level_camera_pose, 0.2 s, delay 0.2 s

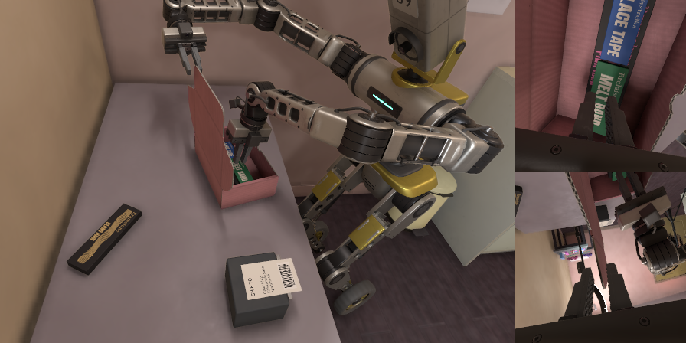R -122 386 773, 37 40 -84, 91 0 41, 18. L 19 597 673, -17 98 -7, 90 19 40, 14. Base. Camera 676, 8 69 72, 99 -12 0
R469597443537540416591500541018 L505649418483598493590519540014 B500500500

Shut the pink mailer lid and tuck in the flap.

R472599438537540416591500541008 L504651423459590482582544537014
